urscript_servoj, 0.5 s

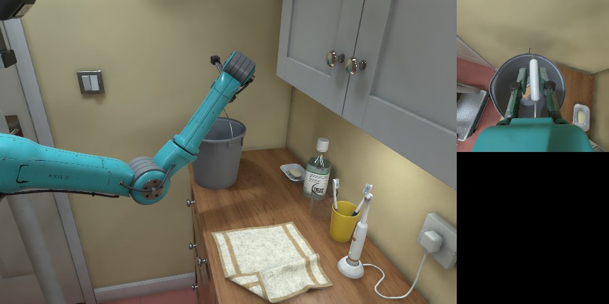R joints -20 57 82 56 -114 -55, 910 416 1167, -16 75 -64, 94 31 12, 21. Camera 725 -587 1493, 20 87 -45, 98 -22 2
servoj([-0.3567, 0.9913, 1.4246, 0.9809, -1.9864, -0.9602])
rq_move(198)

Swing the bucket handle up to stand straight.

servoj([-0.3564, 0.9900, 1.4260, 0.9825, -1.9879, -0.9590])
rq_move(108)
